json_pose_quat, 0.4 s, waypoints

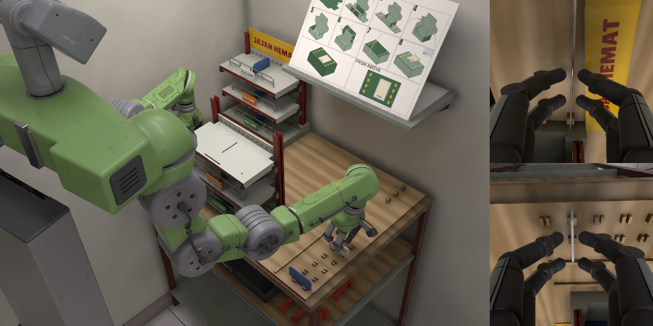R 547 -329 919, 5 20 -98, -98 21 -1, 16, tips 18 -16 147, 18 16 146, -18 16 146, -18 -16 146. L 653 299 930, -1 0 -100, 98 -21 -1, 13, tips 18 14 146, 18 -14 146, -18 -14 146, -18 14 146. Base. Camera -390 -763 2062, 60 48 -64, 58 -81 -6
{"right": {"position": [0.547, -0.329, 0.919], "rotation": [0.082, -0.626, 0.773, 0.063], "gripper": 0.016, "thumb": [0.018, -0.016, 0.147], "index": [0.018, 0.016, 0.146], "middle": [-0.018, 0.016, 0.146], "ring": [-0.018, -0.016, 0.146]}, "left": {"position": [0.653, 0.299, 0.930], "rotation": [0.003, -0.776, -0.630, 0.002], "gripper": 0.013, "thumb": [0.018, 0.014, 0.146], "index": [0.018, -0.014, 0.146], "middle": [-0.018, -0.014, 0.146], "ring": [-0.018, 0.014, 0.146]}, "base": [0.000, 0.000, 0.000]}

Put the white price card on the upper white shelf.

{"right": {"position": [0.547, -0.329, 0.896], "rotation": [0.082, -0.628, 0.772, 0.062], "gripper": 0.017, "thumb": [0.019, -0.016, 0.146], "middle": [-0.018, 0.015, 0.146]}, "left": {"position": [0.654, 0.298, 0.930], "rotation": [0.001, -0.776, -0.631, 0.002]}, "base": [0.000, -0.001, 0.000]}
